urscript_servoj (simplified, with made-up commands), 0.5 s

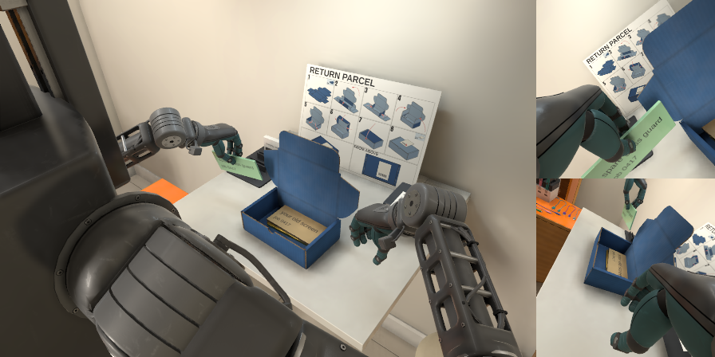R joints 25 56 -34 112 82 -62 -35, 473 -204 937, 3 6 -100, 38 92 6, 41, tips 15 19 124, 21 75 126, 4 75 126, -13 75 122. L joints 5 42 -19 130 14 -67 37, 513 226 980, 31 -3 -95, -95 9 -31, 0, tips 16 -38 124, 20 -54 125, 4 -51 124, -13 -48 121. Torso joints 392. Base. Camera -42 -448 1525, 58 57 -58, 66 -74 -8
right: servoj([0.4386, 0.9780, -0.5984, 1.9482, 1.4283, -1.0852, -0.6107])
right: rq_move(145)
right: set_thumb([0.015, 0.019, 0.124])
right: set_index([0.021, 0.075, 0.126])
right: set_middle([0.004, 0.075, 0.126])
right: set_ring([-0.013, 0.075, 0.122])
left: servoj([0.0870, 0.7390, -0.3244, 2.2694, 0.2409, -1.1616, 0.6382])
left: rq_move(255)
left: set_thumb([0.016, -0.038, 0.124])
left: set_index([0.020, -0.054, 0.125])
left: set_middle([0.004, -0.051, 0.124])
left: set_ring([-0.013, -0.048, 0.121])
set_torso([0.392])
set_base([0.000, 0.000, 0.0000])

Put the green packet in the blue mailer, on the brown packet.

right: servoj([0.4382, 0.9773, -0.5989, 1.9490, 1.4274, -1.0843, -0.6097])
right: set_thumb([0.015, 0.018, 0.124])
right: set_middle([0.004, 0.074, 0.126])
left: servoj([0.1784, 0.4309, -0.6271, 2.2287, -0.1867, -1.2434, 0.7112])
left: set_thumb([0.015, -0.056, 0.117])
left: set_index([0.020, -0.042, 0.121])
left: set_middle([0.004, -0.046, 0.122])
left: set_ring([-0.012, -0.046, 0.120])
set_base([0.000, 0.000, 0.0002])
